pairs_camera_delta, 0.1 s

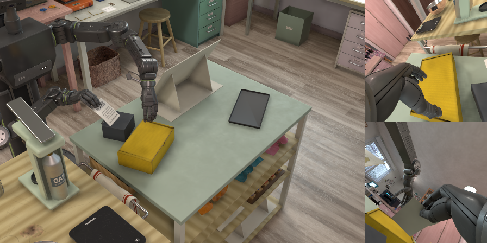R -366 -74 1750, 82 57 5, 45 -58 -68, 0, tips 13 35 104, 18 45 105, 3 43 105, -10 42 101, -23 41 92. L -161 -35 1740, -14 72 68, -22 -69 69, 70, tips 13 2 104, 18 -80 105, 3 -81 105, -10 -81 102, -23 -80 89. Base. Camera 2027, 1 -78 -62

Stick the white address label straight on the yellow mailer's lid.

R: position x=-1 y=-2 z=+1 thumb thumb_x=+0 thumb_y=+9 thumb_z=-3 index index_x=-1 index_y=-5 index_z=-2 middle middle_x=+1 middle_y=-5 middle_z=-2 ring ring_x=+0 ring_y=+0 ring_z=+0 little little_x=+0 little_y=+1 little_z=+0 | L: position x=-1 y=-2 z=+1 rotation rx=-0.1 ry=+0.0 rz=+0.0 grip=-1 thumb thumb_x=+0 thumb_y=+0 thumb_z=+0 middle middle_x=+0 middle_y=+0 middle_z=+0 ring ring_x=+0 ring_y=+0 ring_z=+0 little little_x=+0 little_y=+0 little_z=+0
